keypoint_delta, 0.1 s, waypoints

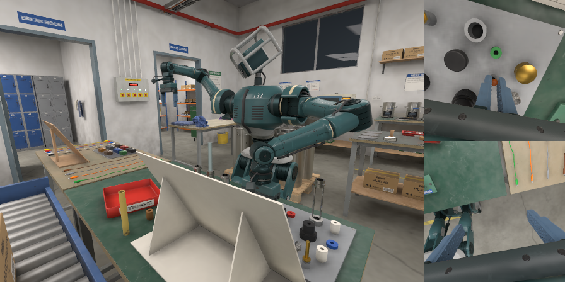R -250 32 1217, 0 100 0, -72 0 70, 110. L 143 369 582, -1 100 1, -72 -1 69, 11. Base. Camera 395, 0 20 98, 100 2 0

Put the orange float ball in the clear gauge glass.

R500500500 L488467519503500498497500503 B500500500
